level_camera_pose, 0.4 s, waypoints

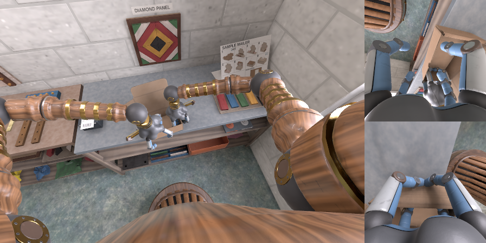R -15 844 492, 13 99 0, -40 5 -91, 13, tips 0 -15 171, 11 -3 168, -2 18 171, -16 2 169. L -138 742 353, 12 98 17, -98 9 20, 110, tips 0 65 179, 64 0 178, 0 -65 179, -66 0 179. Base. Camera 1693, 0 86 50, 100 0 0
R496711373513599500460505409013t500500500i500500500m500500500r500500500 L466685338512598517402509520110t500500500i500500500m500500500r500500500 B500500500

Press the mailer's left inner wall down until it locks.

R497711374504600494459496409000t500510494i483505488m502483488r517496489 L484685333507597523400506505110
